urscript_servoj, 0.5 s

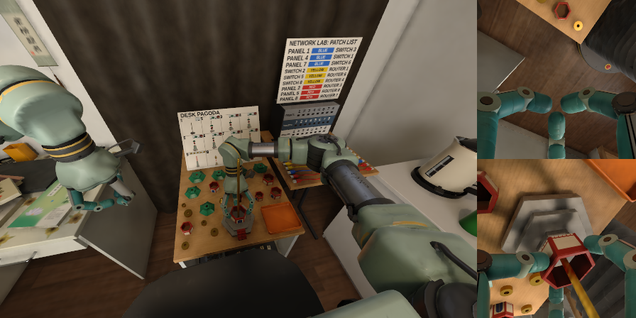R joints 80 24 -95 88 -113 109 30, 434 -98 64, -39 2 -92, -92 2 39, 50, tips 0 -17 133, 36 21 147, -36 20 147. L joints 108 47 -86 122 -112 121 -85, 392 206 287, 0 0 -100, -50 -87 0, 11, tips 0 14 132, 12 -7 132, -12 -7 132. Torso joints 331. Base. Camera 109 -20 614, 73 -18 -66, -24 -97 0
servoj([1.4030, 0.4198, -1.6637, 1.5393, -1.9648, 1.9020, 0.5154]) # right
rq_move(165) # right
set_thumb([0.000, -0.017, 0.133]) # right
set_index([0.036, 0.021, 0.147]) # right
set_middle([-0.036, 0.020, 0.147]) # right
servoj([1.8831, 0.8266, -1.5057, 2.1354, -1.9549, 2.1052, -1.4754]) # left
rq_move(235) # left
set_thumb([0.000, 0.014, 0.132]) # left
set_index([0.012, -0.007, 0.132]) # left
set_middle([-0.012, -0.007, 0.132]) # left
set_torso([0.331])
set_base([0.000, 0.000, 0.0000])

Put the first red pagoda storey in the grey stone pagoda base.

servoj([1.3748, 0.4142, -1.6732, 1.5233, -1.9823, 1.8725, 0.5190]) # right
rq_move(191) # right
set_thumb([0.000, -0.016, 0.133]) # right
set_index([0.025, 0.019, 0.145]) # right
set_middle([-0.025, 0.018, 0.145]) # right
set_thumb([0.000, 0.014, 0.133]) # left
set_index([0.013, -0.007, 0.132]) # left
